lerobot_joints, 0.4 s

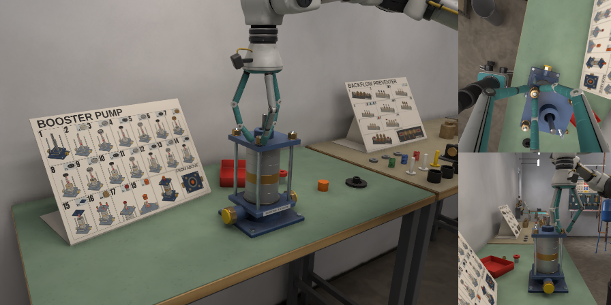R joints 120 -11 -96 87 117 -81 115, 444 262 234, -1 0 -100, 94 -35 -1, 26, tips 0 -20 199, 17 9 199, -17 10 199. Torso joints 317. Camera -149 811 458, 75 -58 -31, -61 -79 1
{"j1.pos": 119.8, "j2.pos": -11.0, "j3.pos": -96.0, "j4.pos": 86.8, "j5.pos": 116.9, "j6.pos": -81.3, "j7.pos": 114.8, "grip.pos": 15, "thumb_x.pos": 0.0, "thumb_y.pos": -19.6, "thumb_z.pos": 199.0, "index_x.pos": 16.8, "index_y.pos": 9.4, "index_z.pos": 199.4, "middle_x.pos": -16.8, "middle_y.pos": 10.1, "middle_z.pos": 199.3, "t1.pos": 317.0}

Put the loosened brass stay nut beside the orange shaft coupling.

{"j1.pos": 123.6, "j2.pos": -11.8, "j3.pos": -99.3, "j4.pos": 86.6, "j5.pos": 120.9, "j6.pos": -78.0, "j7.pos": 140.6, "grip.pos": 9, "thumb_x.pos": 0.0, "thumb_y.pos": -14.7, "thumb_z.pos": 199.0, "index_x.pos": 12.8, "index_y.pos": 7.4, "index_z.pos": 199.4, "middle_x.pos": -12.8, "middle_y.pos": 7.1, "middle_z.pos": 199.3, "t1.pos": 316.5}
